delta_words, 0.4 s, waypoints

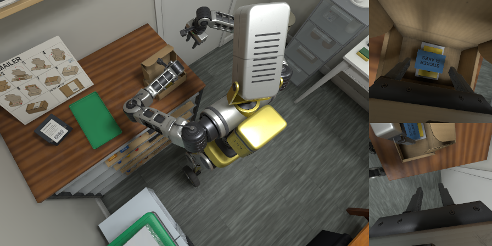R 76 843 770, -18 97 19, -66 -26 70, 40. L -59 995 644, -28 91 32, 73 -1 68, 97. Base. Camera 1921, 4 94 35, 100 -5 0

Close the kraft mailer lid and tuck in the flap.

R right 0 L left 4 up 45 near 34 cw 1 B500500500
